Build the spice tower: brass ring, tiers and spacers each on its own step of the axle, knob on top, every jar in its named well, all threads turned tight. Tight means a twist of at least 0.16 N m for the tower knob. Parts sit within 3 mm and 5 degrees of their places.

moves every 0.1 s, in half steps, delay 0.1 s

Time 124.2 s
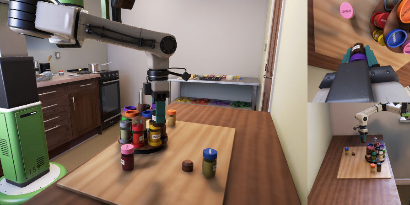C514 R495552413501600500481500598041e422477383

R412458550
R422460567
R438462585
R450466597
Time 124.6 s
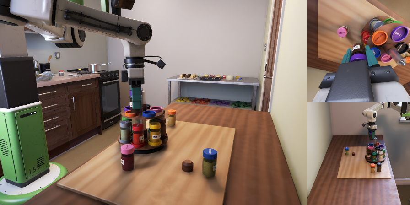C514 R480543428500600500481500598041e412469383

R466472605
R478480606
R486496601
R492514588
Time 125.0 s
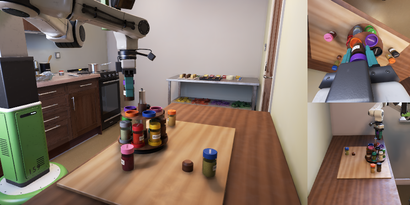C514 R475541447500600500481500598041e424465384

R496524556
R499526526
R499518508
R502508502
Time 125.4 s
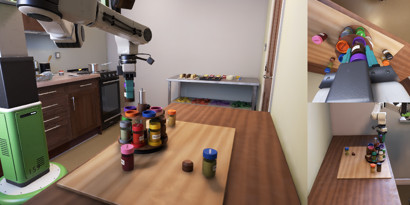C514 R475546455500600500481500598041e433469385

R500502500
hold
hold
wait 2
R500510500
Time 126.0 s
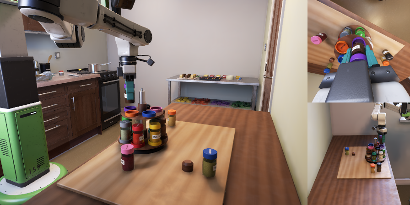C514 R475546455500600500481500598041e433469385

R500522500
R500528500
R500524500
R500520502
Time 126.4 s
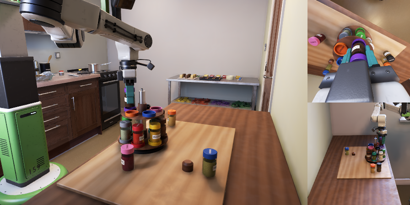C514 R475551454500600500481500598041e434472385

R500516502500500500515
R500508500
hold
hold
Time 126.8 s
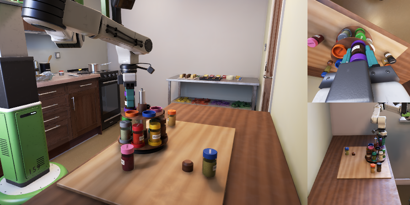C514 R475554455500600500481500598041e435474385

hold
hold
hold
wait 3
R500486500
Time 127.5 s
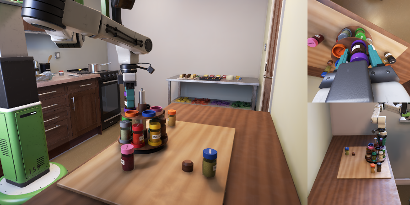C514 R475553455500600500481500598056e435474385

R500468500
R500440500
R502418502
R508416515500496500500
